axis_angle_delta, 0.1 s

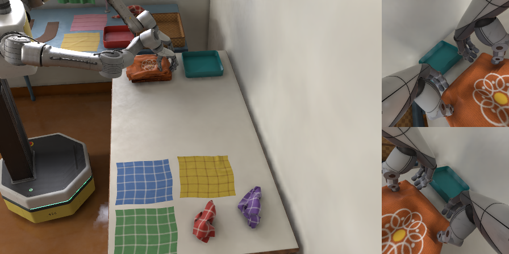R 778 -59 70, -10 -1 -99, 99 10 -10, 42, tips 14 21 134, 25 80 135, 6 79 135, -11 79 131. L 794 78 68, -10 3 -99, -94 32 11, 43, tips 14 -21 134, 24 -80 135, 6 -79 135, -11 -78 131. Base. Camera 335 -1811 1288, 24 70 -68, 95 -31 2

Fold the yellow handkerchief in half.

right position: 0.2 0.0 0.0; gripper: 3.9; thumb: 0.0 0.1 0.0; index: 0.0 -0.1 0.0; middle: 0.0 0.0 0.0; ring: 0.0 0.1 0.0
left position: 0.1 0.0 0.1; gripper: 4.0; thumb: 0.0 -0.1 0.0; index: 0.0 0.1 0.0; middle: 0.0 0.1 0.0; ring: 0.0 -0.1 0.0
base: 0.0 0.0 0.0
